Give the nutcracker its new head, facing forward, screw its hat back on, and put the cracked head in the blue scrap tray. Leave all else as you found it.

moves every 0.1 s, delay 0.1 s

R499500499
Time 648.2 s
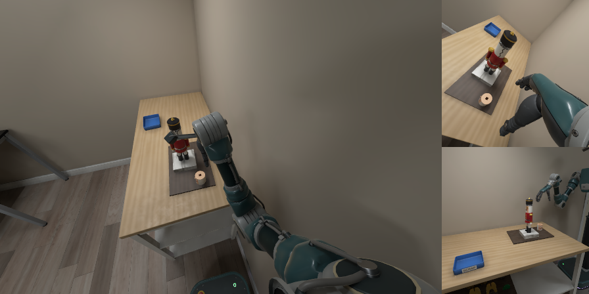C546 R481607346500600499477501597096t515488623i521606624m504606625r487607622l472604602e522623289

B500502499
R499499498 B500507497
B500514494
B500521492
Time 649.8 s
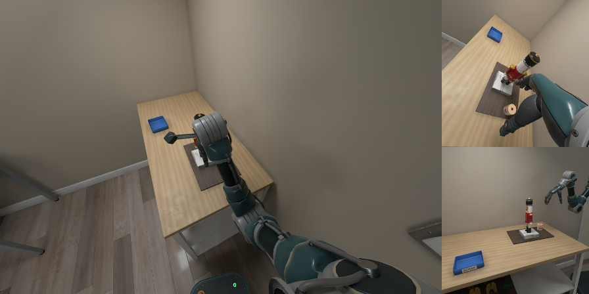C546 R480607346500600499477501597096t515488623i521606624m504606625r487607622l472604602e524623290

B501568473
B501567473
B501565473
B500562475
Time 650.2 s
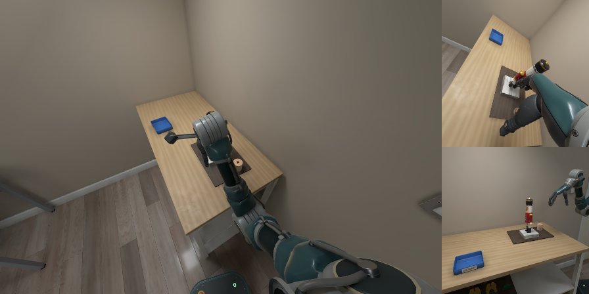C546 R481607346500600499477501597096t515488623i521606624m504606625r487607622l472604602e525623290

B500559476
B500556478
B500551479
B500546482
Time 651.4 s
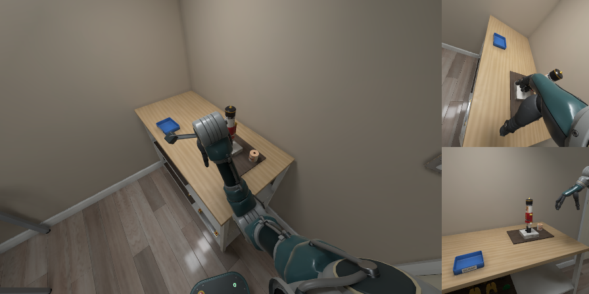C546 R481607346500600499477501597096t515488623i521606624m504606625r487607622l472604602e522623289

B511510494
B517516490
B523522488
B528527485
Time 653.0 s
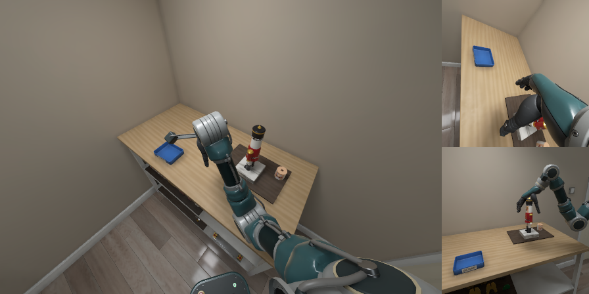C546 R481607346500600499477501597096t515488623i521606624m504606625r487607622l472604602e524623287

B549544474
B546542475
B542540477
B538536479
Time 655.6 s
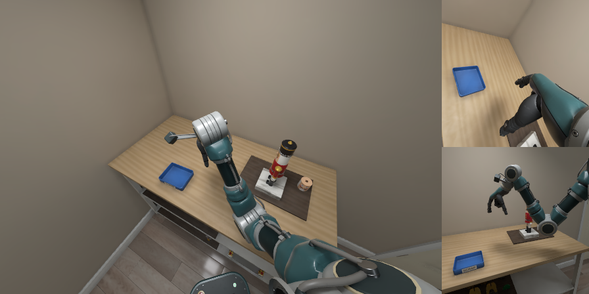C546 R481607346500600499477501597096t515488623i523605624m506606625r490540578l478539582e522623289

Rr500501497l500501494
Rr500500498l501500496e506498504
Re522495513
Re535490521
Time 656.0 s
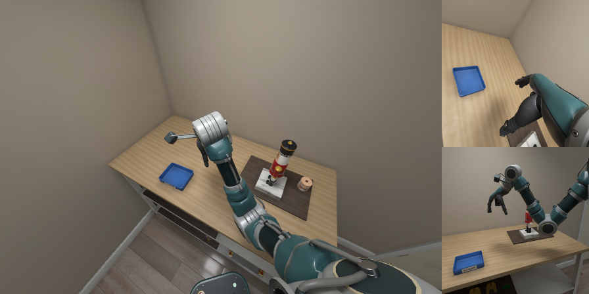C546 R481607346500600499477501597096t515488623i523606624m506606625r490540567l478539561e523623289

Re539486523
Re538482523
Re536479522
Re535476521
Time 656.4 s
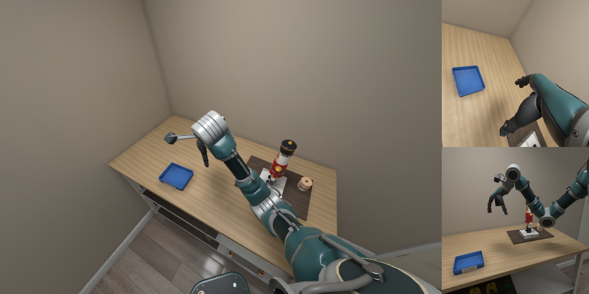C546 R480607346500600499477501597096t515488623i523606624m506606625r490540566l479539560e538618298

Re534473520
Re532470519
Re530468518
Re528467516
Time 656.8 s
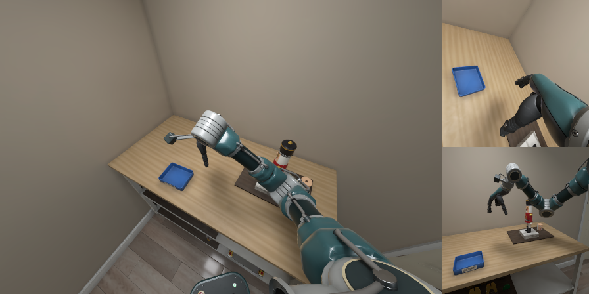C546 R480607346500600499477501597096t515488623i523606624m506606625r490540566l479539560e552606307

R499500498e525464515
Re523463513
Re521461512
R500499499t500502500i500495501m500498500e519460510
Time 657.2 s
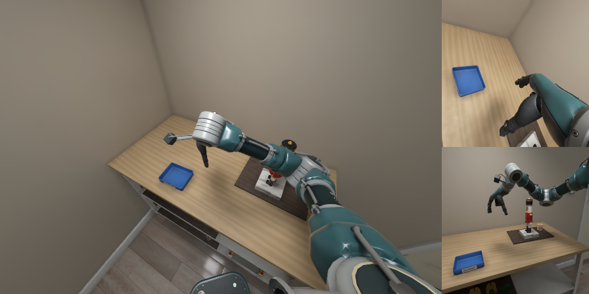C546 R480607346500600500477500597096t515488623i523606624m506606625r490540566l479539560e562591314

R510495499499500500500t500507501i500490501m500493500e523465504
R522490499t500512501i501493501m500488500e529478495
R537485499500502500500t500507501i501495500m500489500e536485487
R548482500500503500500t500504500i500496500m500495500
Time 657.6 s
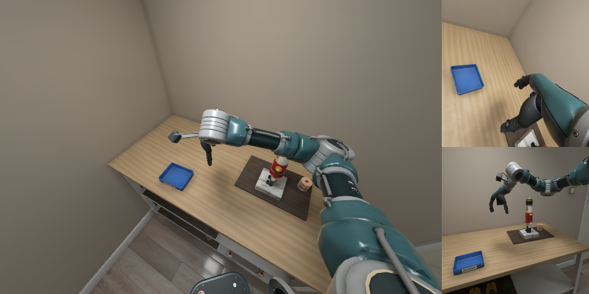C546 R485605346500600499477501597088t515495624i523597626m506599625r490540566l479539560e572577315

R555479501500505500500t500503500i500496500m500497500
R556478501500506500500t500508501i500497501m500496500r500500499l500500499
R556477500500507500500t500501500i500499500m500499500r499500500l500501500
R556477500500507499500t500500499
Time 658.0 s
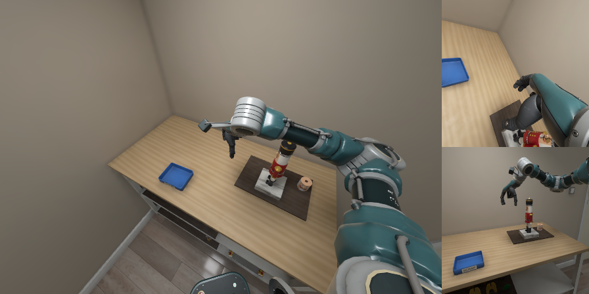C546 R510595347499600499485501599074t515503625i524592626m506591625r490540565l479539559e595569302

R556478501501508499500t500498499r500500501
R556478501501508499500
R556478500500508500500l500499500
R556478501500507500500
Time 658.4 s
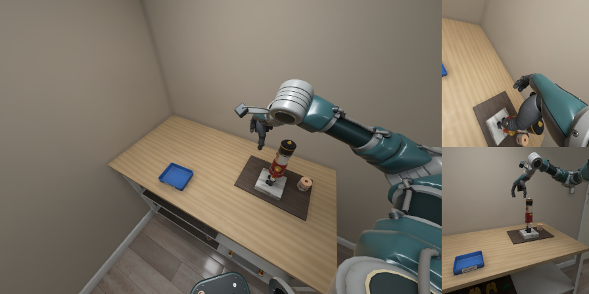C546 R532587348500600500495500600076t515501624i524592626m506592625r490540566l479540560e606563290

R555479501500506500500
R553481501500505499500
R540493500500504499500
R524508499
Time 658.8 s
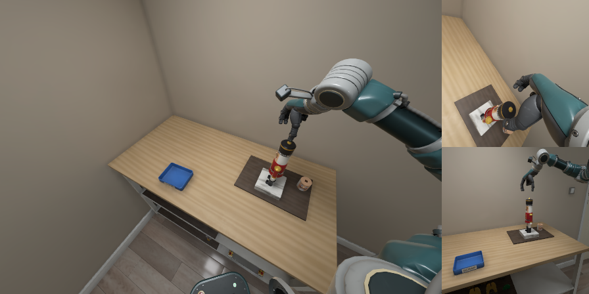C546 R556578350500600500505500600076t515501624i524592626m506592625r490540566l478539560e615556273

R510511499500501500500
R502506500
hold
R499500499
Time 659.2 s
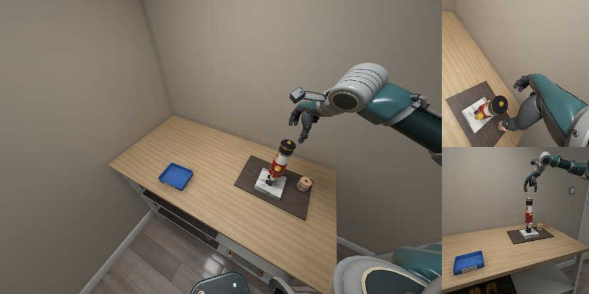C546 R563581350500600500507500600076t515501624i524592626m506592625r490540566l478539560e617554267

hold
hold
hold
hold
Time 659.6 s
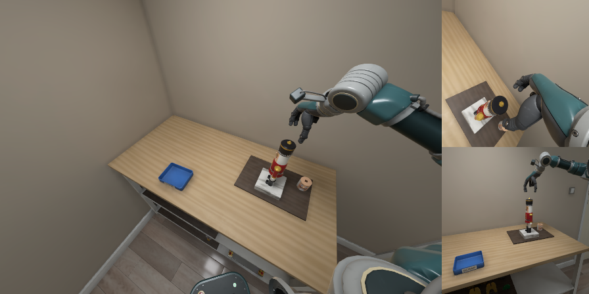C546 R563582350500600500507500600076t515501624i524592626m506592625r490540566l478539560e618553266

R498499498
R498499497
hold
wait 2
R497506499500509500500t500503501i500497500m500497500
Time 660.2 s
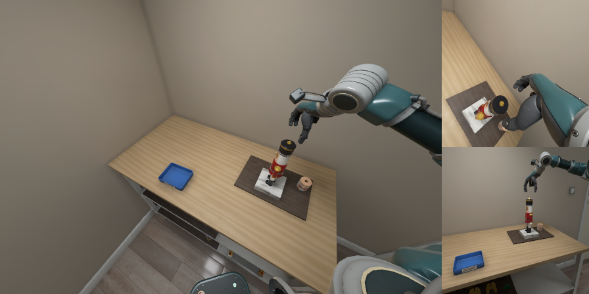C546 R563582350500600500507500600076t515501624i524592626m506592625r490540566l478539560e618553266

R496513500500519500500t500508501r500500499l500500499
R496516501500531500500t500502500i500499500m500498500r500501500l501500500
R497515501500540500500t500505500i500498500m500498500r500500499l501500500
R498514500500546499500t500498500i500499500m501499500r500500501
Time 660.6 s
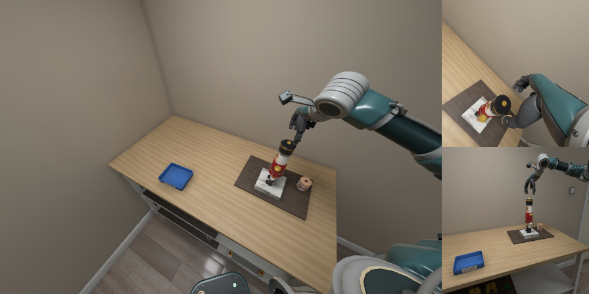C546 R562586350499600500533500595068t515506625i524590626m506590625r490540566l479539559e615557273

R498513499500546499500e477512540
R498509499500537499500e486490527
R499506498500526500500e492474516
R500504497500520500500
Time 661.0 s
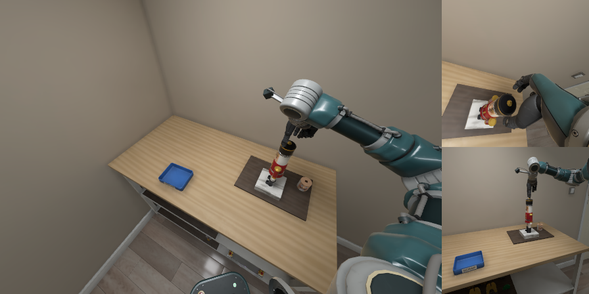C546 R561592350500600500581500558069t515505625i524589626m507589625r490540567l479539560e608560287

R499505498499519500500r500500499
R498506499499520500500
R498508500500528500500e486465514
R499513498500536500500e482467517
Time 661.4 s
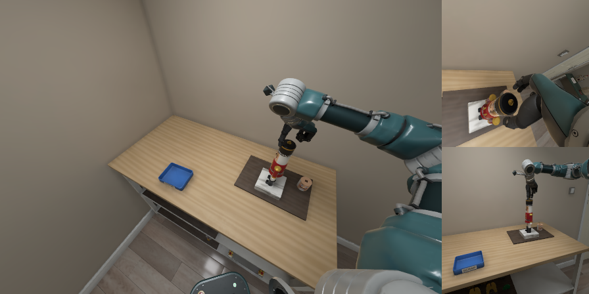C546 R561594350500600500595500531069t515505625i524589626m507589625r490540566l479539560e604550293

R500513498500534500500e484481515
R500514498499525500500e488495512
R500510498499514500500e493499507
R500505498e497499503
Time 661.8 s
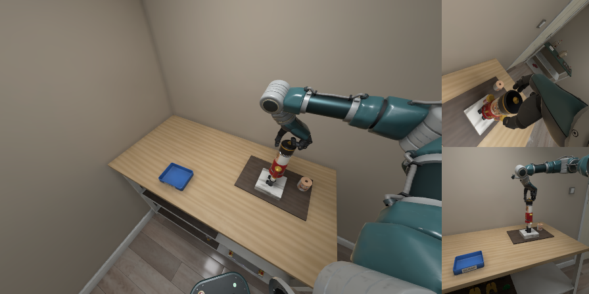C546 R562600350500600500599500486069t515505625i524589626m507589625r490540566l479539560e598541299

Re500499500
hold
hold
hold
